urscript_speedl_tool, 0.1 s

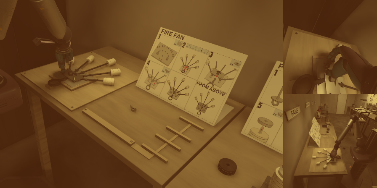R -340 559 1092, 0 100 0, -28 0 96, 37, tips 10 21 124, 23 73 125, 7 73 125, -10 40 66, -21 40 60. Base. Camera 612, 4 53 85, 100 -7 0

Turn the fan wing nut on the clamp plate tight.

speedl(in_tool([0.006, 0.088, 0.003, 0.01, -0.01, -0.11]), a=5)
rq_move(147)
set_thumb([0.010, -0.012, 0.005])
set_index([0.000, 0.000, 0.000])
set_middle([0.000, 0.000, 0.000])
set_ring([0.000, 0.000, 0.000])
set_little([0.000, 0.000, 0.000])
set_base([0.000, 0.000, 0.00])
